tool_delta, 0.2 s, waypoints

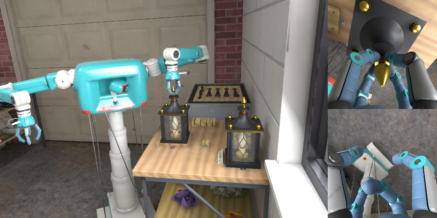R -709 501 1216, 1 100 -1, -36 1 93, 15, tips 0 -46 123, 30 0 123, 0 -17 79, -29 0 123. L 35 353 1428, 1 100 0, 81 -1 -59, 15, tips 0 14 123, 14 0 122, 0 -15 123, -14 0 123. Base. Camera 645, -2 30 95, 100 6 0

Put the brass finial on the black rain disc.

R499499500500500500499t500500499i500500500m500500500r500500500 L500500504500499595486t500480488i471500479m500530480r529500479 B500500500
